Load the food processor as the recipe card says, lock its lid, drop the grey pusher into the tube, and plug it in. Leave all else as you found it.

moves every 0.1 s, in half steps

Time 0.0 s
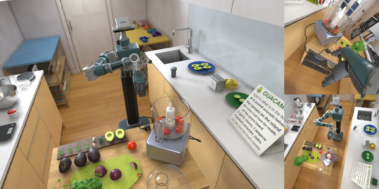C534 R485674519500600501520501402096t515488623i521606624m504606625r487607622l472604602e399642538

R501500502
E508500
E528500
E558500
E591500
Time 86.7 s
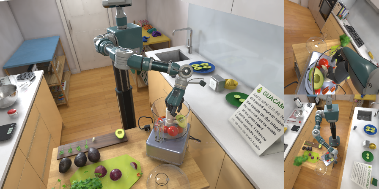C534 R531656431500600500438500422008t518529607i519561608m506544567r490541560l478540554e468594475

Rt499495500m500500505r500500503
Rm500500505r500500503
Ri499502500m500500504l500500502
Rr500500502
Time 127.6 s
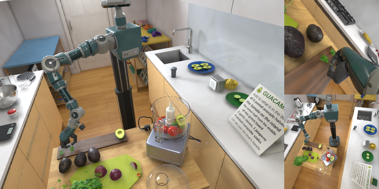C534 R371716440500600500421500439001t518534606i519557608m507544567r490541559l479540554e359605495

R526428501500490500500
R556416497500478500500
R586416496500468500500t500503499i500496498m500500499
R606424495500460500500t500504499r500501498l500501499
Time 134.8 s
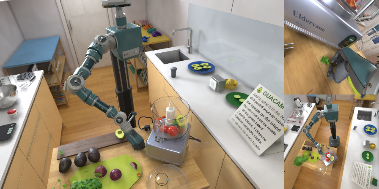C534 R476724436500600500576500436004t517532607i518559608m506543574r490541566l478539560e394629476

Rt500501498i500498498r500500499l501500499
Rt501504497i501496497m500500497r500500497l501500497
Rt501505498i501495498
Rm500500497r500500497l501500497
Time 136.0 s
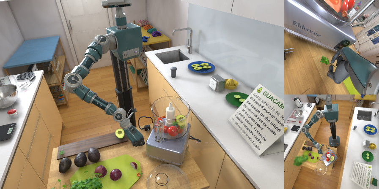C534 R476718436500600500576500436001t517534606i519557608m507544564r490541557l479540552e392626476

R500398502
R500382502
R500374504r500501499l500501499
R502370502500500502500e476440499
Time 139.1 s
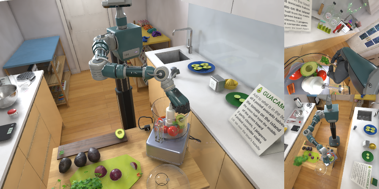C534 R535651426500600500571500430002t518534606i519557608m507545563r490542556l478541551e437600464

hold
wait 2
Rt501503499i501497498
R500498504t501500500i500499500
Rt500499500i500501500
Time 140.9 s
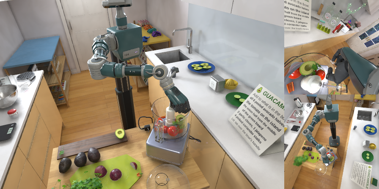C534 R533647425500600500571500429013t518527607i518566608m506543574r490540565l478539558e435598464

R416478460500506500500l501500501
R389494447500506500500
R381500442500508500500l500500501e412504502
R381500442500508500500e418500506
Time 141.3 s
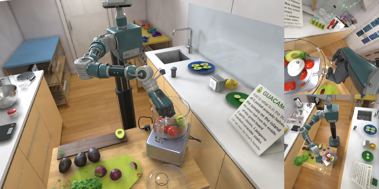C534 R514644416500600500568500426013t518527607i518566608m506543574r490541566l479539559e418597464

R383500442500508500500e424502510
R381504448500508502500e427504514
R378508456500508502500e423506520
R377520476500510500500e419510524
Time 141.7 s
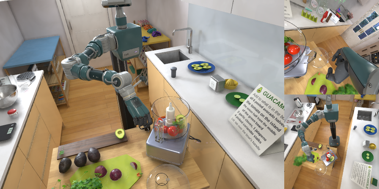C534 R488645404500600500563500422013t518527607i518566608m506543574r490541566l478539559e400598467

R376536502500510500500e408512535
R379546524500518500500
R382552534500530500500
R388554538500542500500
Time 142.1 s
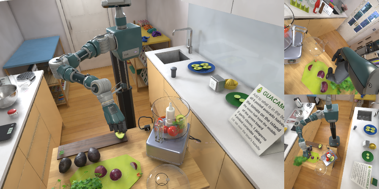C534 R458655405500600500551500414013t518527607i518566608m506543574r490541566l478539559e380600476

R392552535500552500500
R396550533500558500500
R398550533500560500500
R398550533502562500500
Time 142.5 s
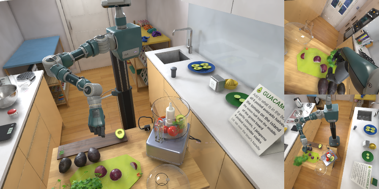C534 R435666413500600499512499401013t518527607i518566608m506543574r490541566l478539559e367601486

R396548533502562500500
R396548533500560502500
R398550533500560502500
R398550533500562500500
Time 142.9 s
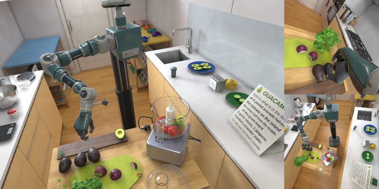C534 R412677419500600500467500406013t518527607i518566608m506543574r490541566l478539559e360601493

R398548533500560500500
R396548533500560500500
R396550533500560500500
R396550533500560500500
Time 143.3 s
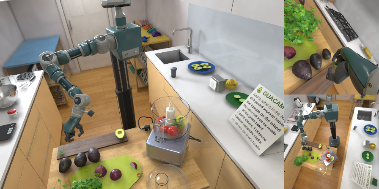C534 R393686425500600500433500426013t518527607i518566608m506543574r490541566l478539559e357601497

R396550533502562500500
R400546533502560500500
R407542531500554502500
R425534526500544502500
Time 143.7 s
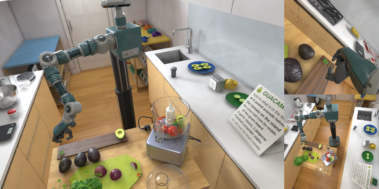C534 R368698433500600500406500467013t518527607i518566608m506543574r490541566l478539559e356601498

R447526519500532500500
R469514512500518500500
R486504507500508502500
R498500504
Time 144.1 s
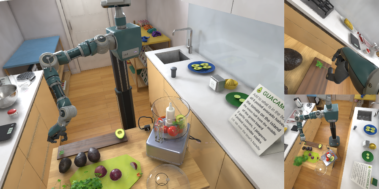C534 R360702435500600500402500482013t518527607i518566608m506543574r490541566l478539559e356602498

hold
R500498504500500500500
hold
hold
R498528508500498500500
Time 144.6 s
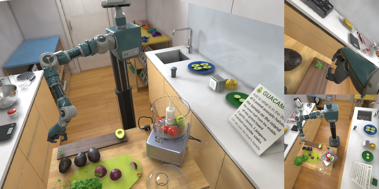C534 R360702435500600500402500483013t518527607i518566608m506543574r490541566l478539559e356602498

R495558512500494500500
R497574512e525524473
R497570510500496500500
R500556506
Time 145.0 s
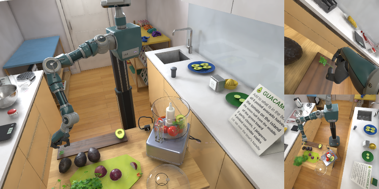C534 R359718437500600500402500479013t518527607i518566608m506543574r490541566l478539559e361607493

R500542508500500500500
R502520504
R500506504
hold
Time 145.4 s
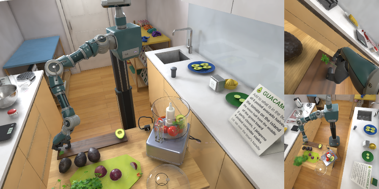C534 R359722437500600500402500480013t518527606i518566607m506543574r490541566l478539559e363610491

Rt500501500
hold
Ri499501501
Rt500503500i500498501
Rt500505500i500496501
hold
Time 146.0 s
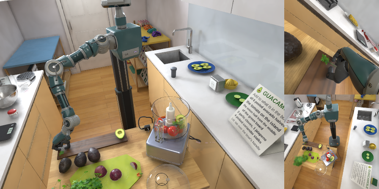C534 R358722437500600500402500480008t518531606i518564607m507543574r490541566l478539559e363610491

Ri500496501
Rt500502500i500496501
Ri500496500
Rt500502500i500496500
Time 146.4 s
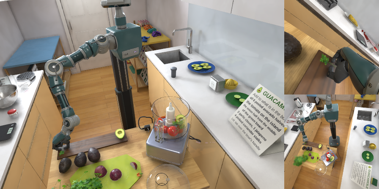C534 R358722437500600500402500480003t517533606i518560607m507543574r490541566l478539559e363610491

Rt500503500i500496500
Rt500499500i500500501
Rt500501499i500498500m500500499r500500499l500500499
Rt501504498i501496498m500500497r500500497l501500497
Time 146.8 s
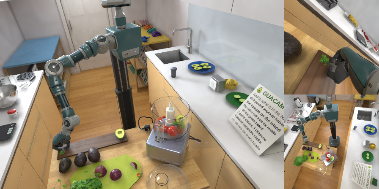C534 R358722437500600500402500480002t517534606i518559607m507543573r490541565l478539559e363610491

Rt501505498
Rt501503499m500500497r500500497l501501497
Rt500504498m500500497r500500497
Ri500496499m500500497l500500498
